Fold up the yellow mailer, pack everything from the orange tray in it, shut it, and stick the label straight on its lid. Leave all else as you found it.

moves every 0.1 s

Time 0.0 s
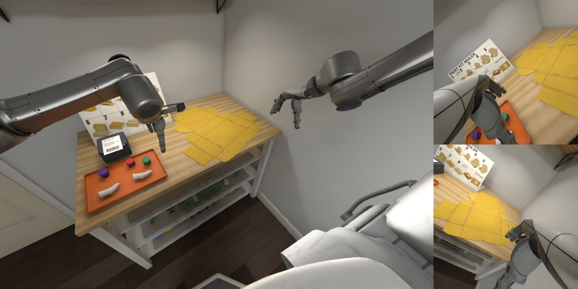C543 R568587380500600500458500591104t509490633i525612635m507613635r489613631e602482291 L450594360500600500542500409104t509510633i525388635m506387635r489387631e386548291

R500499498 L500499499
R500497498e499498503 L500497499
R500490499e499492503 L500491498e501493500
R499482499e499484503 L499482498e500484500
R499475498e495477503 L499475498e500478500
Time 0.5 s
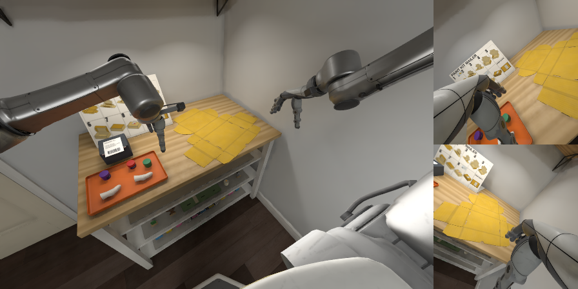C543 R568586380500600500458500591104t509490633i525612635m507613635r489613631e601483291 L450593360500600500542500409104t509510633i525388635m506387635r489387631e386549291

R499470497e489471502 L499470498e501475501
R500471498e491472502 L500472498e501476501
R500474499e495475503 L499474499e501476501
R500477499e500479504 L500477499e501478501
R500477499e500479503 L500477499e501478501
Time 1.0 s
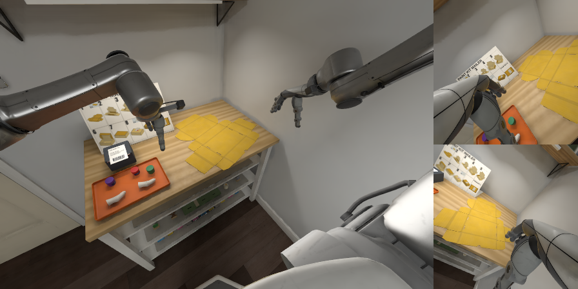C543 R568585380500600500458500591104t509490633i525612635m507613635r489613631e599481291 L450592360500600500542500409104t509510633i525388635m506387635r489387631e386548291

R500478498e502481503 L500479498e501480500
R499482498e509486504 L499483498e500482500
R499490498e509494505 L499490498
Re504499504
hold
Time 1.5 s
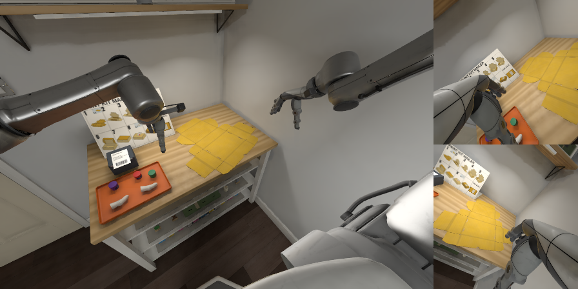C543 R568587380500600500458500591104t509490633i525612635m507613635r489613631e602482291 L450594360500600500542500409104t509510633i525388635m506387635r489387631e385548291

hold
hold
hold
L500499498 B504495501
B512485502
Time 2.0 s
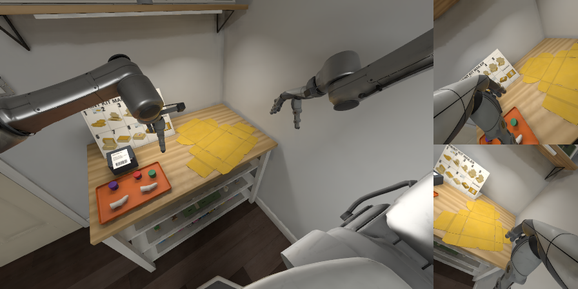C543 R568586380500600500458500591104t509490633i525612635m507613635r489613631e602482291 L450593360500600500542500409104t509510633i525388635m506387635r489387631e386548291

B522473504
B530463506
R503503504 B536456507
B538453507
B537455507
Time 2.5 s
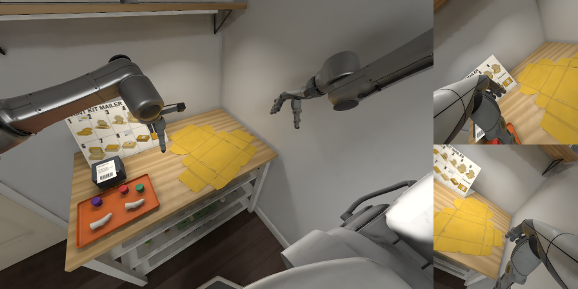C543 R568587380500600499458501591104t509490633i525612635m507613635r489613631e600482287 L450594360500600500542500409104t509510633i525388635m506387635r489387631e384548287

B532461506
B524470504
B515481503
hold
hold
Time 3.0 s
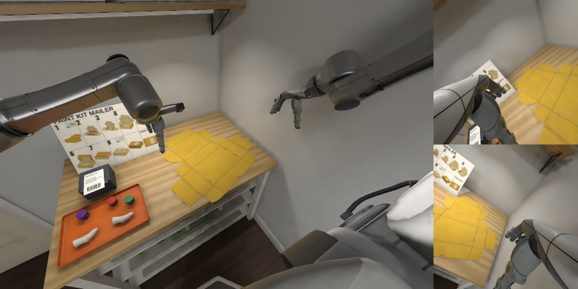C543 R567587379500600499458500591104t509490633i525612635m507613635r489613631e602481289 L449594359500600500542500409104t509510633i525388635m506387635r489387631e384547289

hold
hold
hold
hold
hold
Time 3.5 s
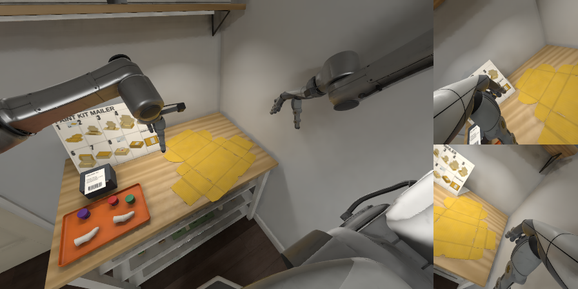C543 R568587380500600499458500591104t509490633i525612635m507613635r489613631e602482290 L450594360500600500542500409104t509510633i525388635m506387635r489387631e385548290

hold
hold
hold
hold
B503507505
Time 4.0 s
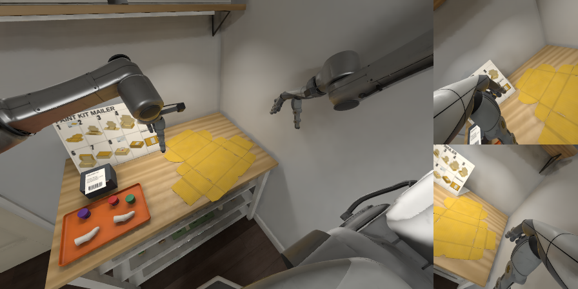C543 R568587380500600500458500591104t509490633i525612635m507613635r489613631e602482291 L450594360500600500542500409104t509510633i525388635m506387635r489387631e386548291

B509520516
B514533527
B516540533
B516539531
B512529523
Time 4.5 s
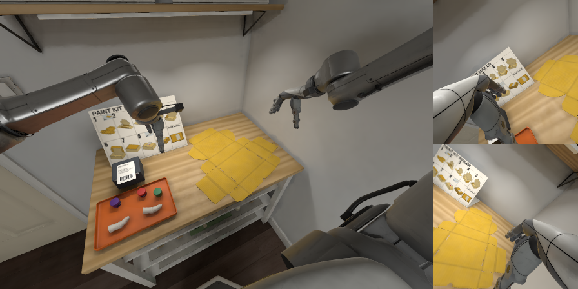C543 R568586379501600500458501591104t509490633i525612635m507613635r489613631e607482290 L450594360501600500542500409104t509510633i525388635m506387635r489387631e390548291

B506514511
hold
hold
hold
hold
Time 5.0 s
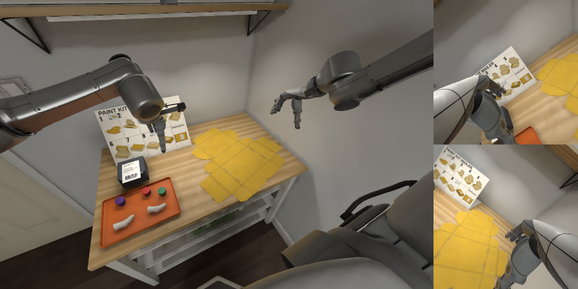C543 R568587380499600500458500591104t509490633i525612635m507613635r489613631e600482291 L449594360499600500542500409104t509510633i525388635m506387635r489387631e384547291

hold
hold
hold
hold
hold
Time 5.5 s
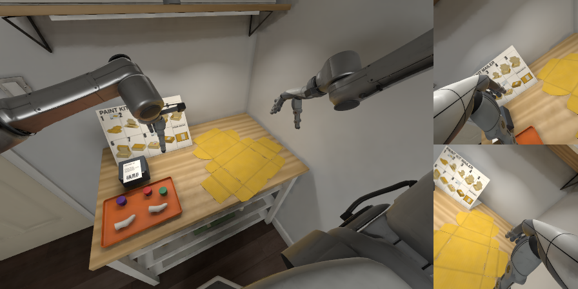C543 R568587380500600500458500591104t509490633i525612635m507613635r489613631e602482291 L450594360500600500542500409104t509510633i525388635m506387635r489387631e385548291

hold
L498500498500500499500
L503503497500499497500
L510509497500498494500e502506501
L518515496499497489500e502508502
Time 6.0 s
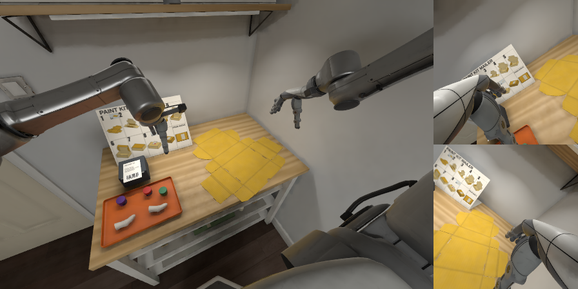C543 R568586380500600500458500591104t509490633i525612635m507613635r489613631e602481291 L453596359506600500543497410104t509510633i525388635m506387635r489387631e386549291

L524521494498494485500e502510503
L530526491496492480500e502513502
L536531488494489476500e503519502
L541532485492486471500e505524502
L547533483490482468500e504526501
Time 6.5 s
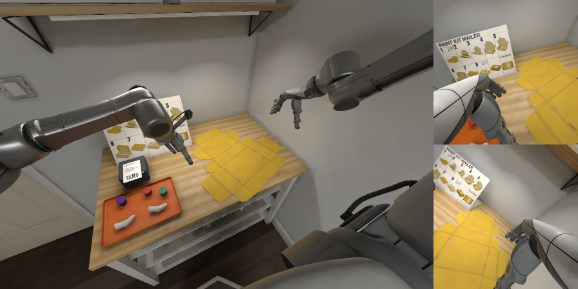C543 R568587380500600500458500591104t509490633i525612635m507613635r489613631e602482291 L473611354545589494553468421104t509510633i525388635m506387635r489387631e388556292

L550533480486478465500e506528501
L553531477482474463500e506529500
L553528476478470461500e506530499
L552526476473467460500e508533498
L549523477467463460500e509535497
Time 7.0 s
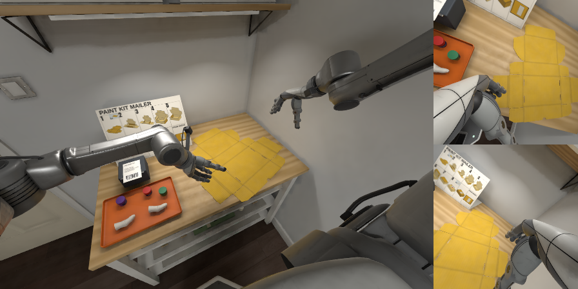C543 R568586380500600500458500591104t509490633i525612635m507613635r489613631e602482291 L499623344588547503545418465104t509510633i525388635m506387635r489387631e391570292

L547516480462460460500e510535496
L548505486456458457500e512539494
L548485499452456450500e514542492
L542461517451455445500e516542491
L527443534453455442500e517541490
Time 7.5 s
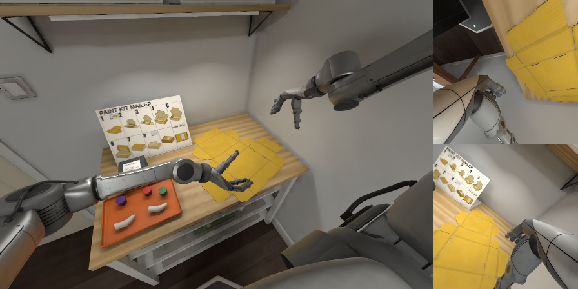C543 R568587380500600500458500591104t509490633i525612635m507613635r489613631e602482291 L524616346576494565452427549104t509510633i525388635m506387635r489387631e398588290

L507440546454457442500e518541488
L487451553455458443500e518541486
L472469554455460445500e520541485
L463491548455462449500e521539484
L459506540457464452500e521536484
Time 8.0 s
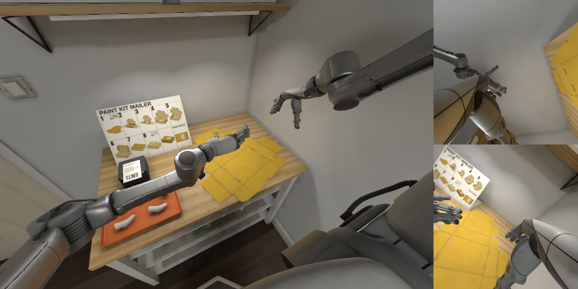C543 R568587380500600500458500591104t509490633i525612635m507613635r489613631e602482291 L513601374516525596407535507104t509510633i525388635m506387635r489387631e406604285

L459521531460466456500e521532485
L463531522462468461500e521528487
L467537513465471466500e519523488
L473538504469474471500e517519490
L479536498473477476500e515516492
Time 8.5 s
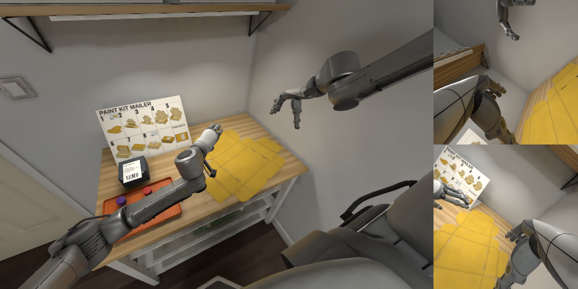C543 R568587380500600500458500591104t509490633i525612635m507613635r489613631e602482291 L497618382504571570450562439104t509510633i525388635m506387635r489387631e414617279

L484532495477481481500e513512494
L488526493481485486500e510509495
L492519493486489490500e508506497
L495512495492493494500e505503499
L498504497497497498500e503500500
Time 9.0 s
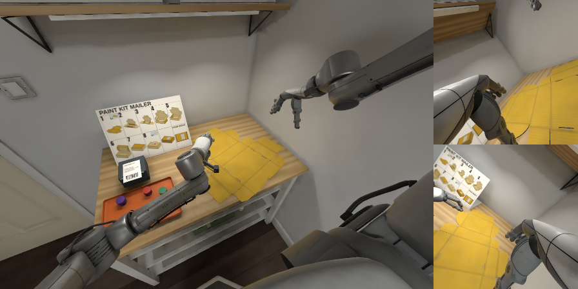C543 R568586380500600500458500591104t509490633i525612635m507613635r489613631e602482291 L491632379510588546482547414104t509510633i525388635m506387635r489387631e418621276

Le502499501
hold
hold
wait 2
L499498498
hold
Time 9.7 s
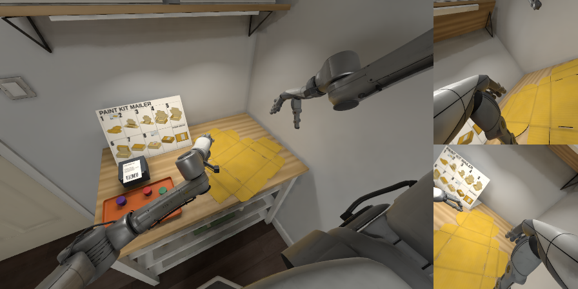C543 R568587380500600500458500591104t509490633i525612635m507613635r489613631e602482291 L491632378509588546482547414104t509510633i525388635m506387635r489387631e418621276

hold
L499499498
hold
R500499501501499500500
R500499505502498500500
R501499510504497500500
R502500515505496500500e522521508
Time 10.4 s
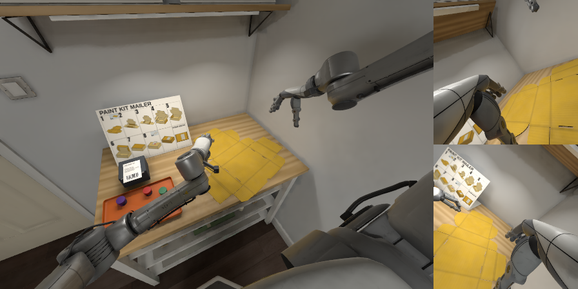C543 R568587382500600502456498590104t509490633i525612635m507613635r489613631e605484292 L491632378509588546482547414104t509510633i525388635m506387635r489387631e418621276

R503500519506496500500e526527509
R504500523507495499500e529533510
R504500526508495499500e533540511
R504502527508494500500e534548513
R505504529508494500500e534555514
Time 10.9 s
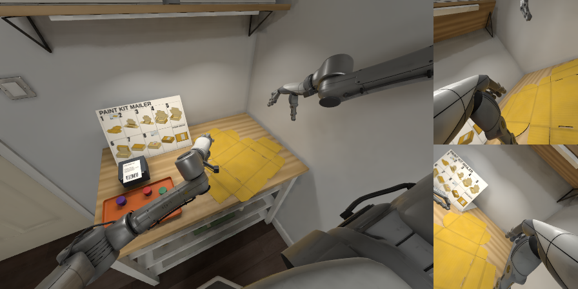C543 R570587396500599514448488585104t509490633i525612635m507613635r489613631e619501296 L491632378509588546482547414104t509510633i525388635m506387635r489387631e418621276

R506507529508495500500e532562515
R506510529508495500500
R505514527506495500500
R504518524505494501500
R502522521504494502500e509577517
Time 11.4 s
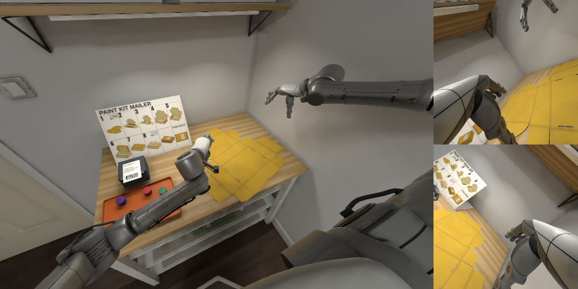C543 R573594411497597524440479577104t509490633i525612635m507613635r489613631e631533303 L491632378509588546482547414104t509510633i525388635m506387635r489387631e418621276

R498527518503493502500e502578517
R495531515501492503500e495576517
R490533512500491503500e488571516
R486535508500491504500e483569514
R482534504500491504500e479564512
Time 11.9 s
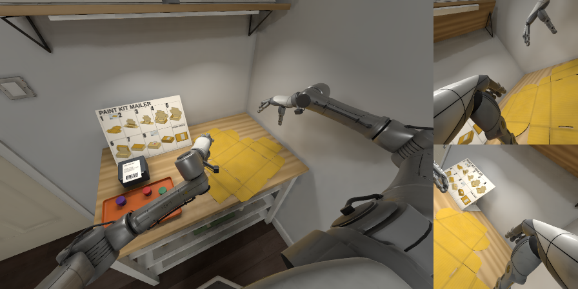C543 R569613419487596524430474566104t509490633i525612635m507613635r489613631e629570310 L491632378509588546482547414104t509510633i525388635m506387635r489387631e418621275

R480533501499490505500e476557510
R478531499499490505500e474550510
R478528498500491505500e475543508
R479524497500492504500e476536506
R481519496500493504500e479528506
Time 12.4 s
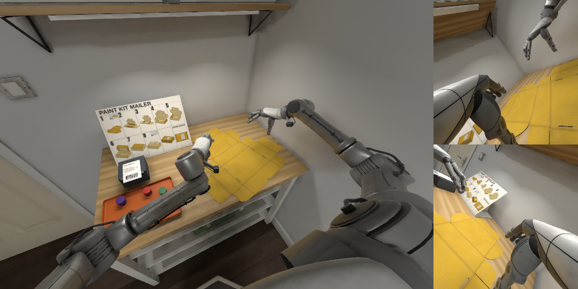C543 R558628419475595519422468554104t509490633i525612635m507613635r489613631e618594314 L491632378509588546482547414104t509510633i525388635m506387635r489387631e418621275

R484514495500494503500e483520505
R489509496500496502500e487514504
R494504497
R497500498500500501500
hold
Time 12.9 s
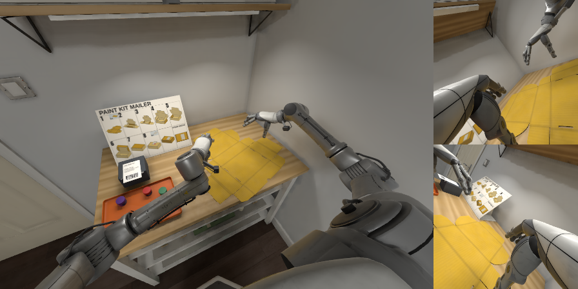C543 R553632418471594518421466550104t509490633i525612635m507613635r489613631e613600315 L491632378509588546482547414104t509510633i525388635m506387635r489387631e418621275

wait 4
R500497498
hold
R499498498
hold
R499498498
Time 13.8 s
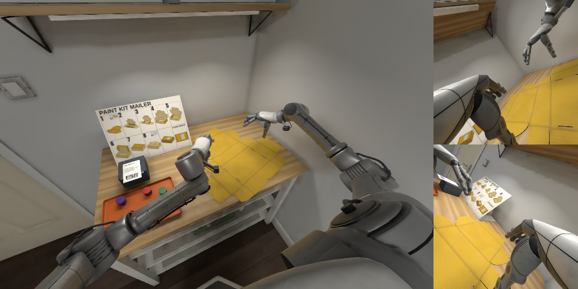C543 R553631418471594518421466551104t509490633i525612635m507613635r489613631e613600315 L491632378509588546482547414104t509510633i525388635m506387635r489387631e418621275

Rt500501500i500499500m500499500r500499500 Lt500499500i500501500m500501500r500501500
R501502505501502500500t501504501i500496501m500496500r500496500 L499508499t501496501i500504501m500504500r500504500
R503507514502506502500t501507500i500493500m500493500r500493500 L499521499t501493500i500507500m500508500r500507500
R506513526503510503500t501509500i500491500m500490500r500491500 L499529498t501491500i500509500m500510500r500510500
R509517535504514504500t502510500i500491500m500489500r500490500 L500528498t502490500i500510500m500510500r500510500
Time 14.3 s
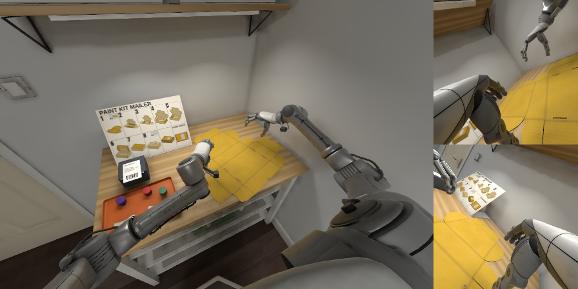C543 R555635426470592523427462557087t510499634i525602635m506603635r489604631e610603316 L491640378509588546482547414087t510501634i525398635m506397635r489396631e419624273

R509519539505515504500t502510500i500491500m500489500r500489500 L500519498t502490500i500509500m500510500r500510500
R509520538505515504500t501505500i500490500m500490500r500489500 L499508499t501495500i500510500m500510500r500510500
R507516532505513503500t501505500i500496500m500495500r500495500 Lt501495500i500504500m500505500r500505500
R505512523504511502500t501505500i500496500m500496500r500497500 Lt500499500i500499500m500501500r500504500
R503506513503507501500t500506500m500499500 L499499498t501489500i500505500m500502500
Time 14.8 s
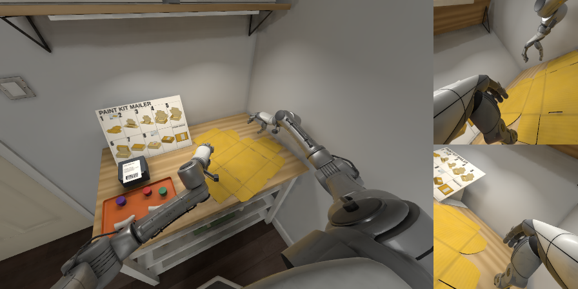C543 R559643443470589535443454568068t512509634i525593636m506592635r489593631e599608322 L491644378509588546482547414069t512492634i525406636m506407635r489407631e420626270

Rt500501500i500501500 Lt500498500i500502500
Rt500500501i500499500 Lt500496500
Rt500499500i500499500m500499500 Lt500502500i500499500
R499499499500500500500t500501500
R498507500 L499507499i500501500
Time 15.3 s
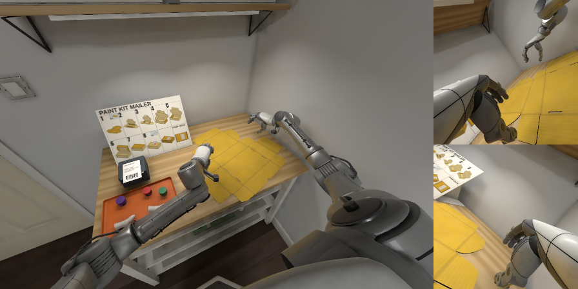C543 R560644444471588537445453569064t512511634i525591636m506591635r489592631e598608322 L491644378509588546482547414063t512488634i525409636m506409635r489408631e420626271

R497518500500499500500 L498519500e503503497
R497524500 L498525501
R497522500500499500500 L497523501500500500500
R498517499500499500500 L498517499
R499511499 L499512498
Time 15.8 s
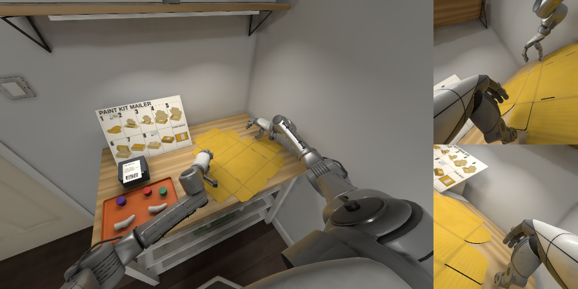C543 R559656445470588536444453568064t512511634i525591636m506591635r489592631e593610324 L490656378509588546482547413063t512489634i525410636m506409635r489408631e422629268

R499508498 L500508499
R499507498 L500508499
R500505499 L500506499
R499504499t500499500
Rt500498500
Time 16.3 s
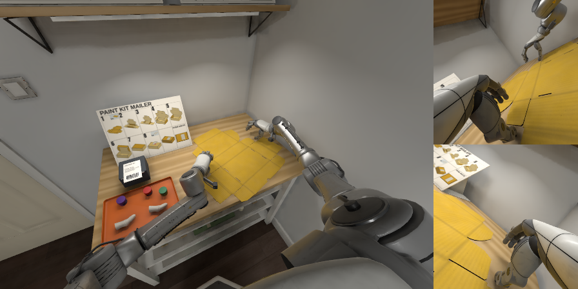C543 R559658446471588536443453568062t512513634i525591636m506591635r489592631e591611326 L490658379509588546482547413061t513486634i525410636m506409635r489408631e424630268

Lt499504501
Rt500497500
R499503496 L503503500t499505500
R499502492501498500500 L506503499
R499501489500497501500t499496501 L510502499t499506500
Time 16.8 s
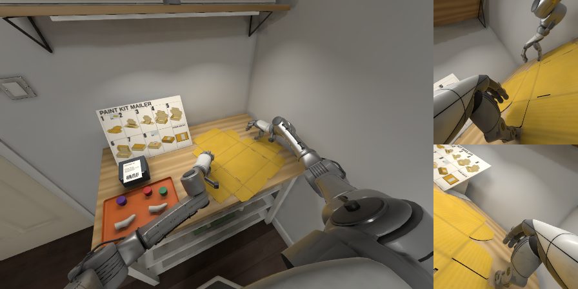C543 R559658445471589536442454567060t513514634i525591636m506591635r489592631e592611325 L491658379509589545482546413061t513486634i525410636m506409635r489408631e424630268

R499500487500497501500t499494501 L510501498t499507500
R493500483500497501500 L498501496
R485500479500497500500t499492500 L481501493t499507500e484501493
R479501476500496500500 L467501492e474500490
R476501475500495501500t499492499 L463502492t499508500e472500489
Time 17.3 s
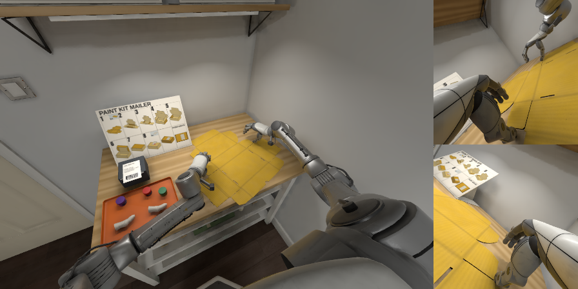C543 R553657435469589534438454563064t512511634i525591636m506591635r489592631e596615319 L485658377509588546482547413062t512488634i525410636m506409635r489408631e420630266

R477502475500497501500 L464502492e473500489
R477503475500500501500 L465502492e474499489
R477503476500502501500 L465502492t499508500e474498488
R476503475500503501500t500498500 L465502493e475497488
R476503476500503501500 L466502493t499508500e477496488
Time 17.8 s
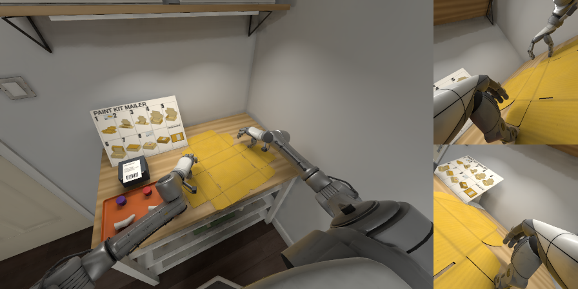C543 R542657424469589535439454564066t512509633i525591636m506591635r489592631e599621310 L468657374510588546482547413063t512488634i525410636m506409635r489408631e406629260

R477503477500503502500 L468502493e479496488
R479502479500503502500t500499501 L469502493e480496488
R480502478 L471503493e481496489
R486502481500502501500t500500501 L480503492
R495503485 L492503490
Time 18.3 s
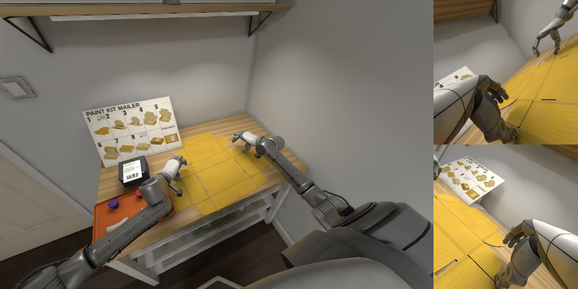C543 R534657416470589535441454566064t512511634i525591636m506591635r489592631e595629301 L457657371510588546482547413063t512488634i525410636m506409635r489408631e396627255

R502502488 L501502489
R504502488 L505502489t499509499
R505502488t499496499 L506502488t498510499
R505502488 L506502488
R503501490t499495499 L504502491
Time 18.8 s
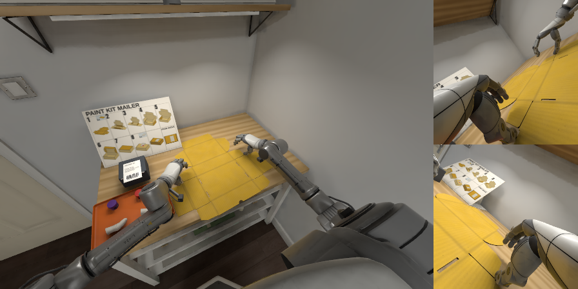C543 R536657410470588536442453566061t513514634i525591636m506591635r489592631e598630295 L459657365509588546482547413064t512489634i525410636m506409635r489408631e396629251

Rt499494500 L502502495
R500501498t499494500
hold
hold
Rt499494500 B494499496
B480498488
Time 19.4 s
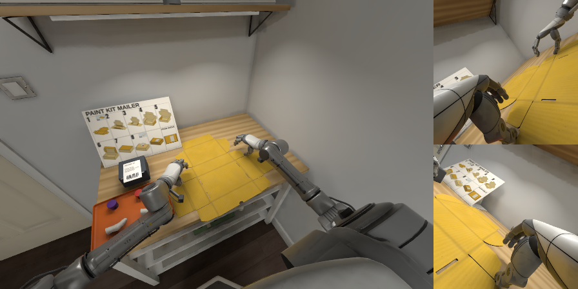C543 R536657409470588535442453566062t512513634i525591636m506591635r489592631e599630294 L459657365509588546482547413064t512489634i525410636m506409635r489408631e396629250

Lt499508500 B465496480
Rt499491500 B455495474
Rt498490500 B455495474
B463496478
Lt499505500 B479498488
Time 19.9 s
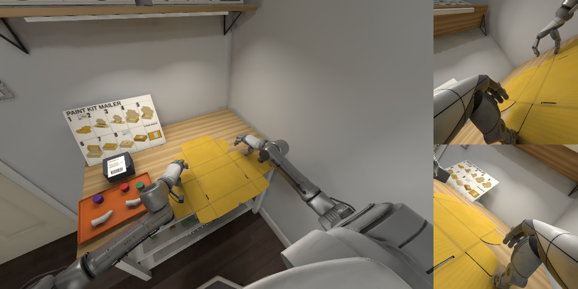C543 R536657410469588536442453566066t512509634i525591636m506591635r489592631e597631296 L459657366509588546482547414068t511493634i525410636m506409635r489408631e394629252

Rt499496500
Lt500502500
Rt500498500
Rt500501500 Lt500501500
Rt500503500
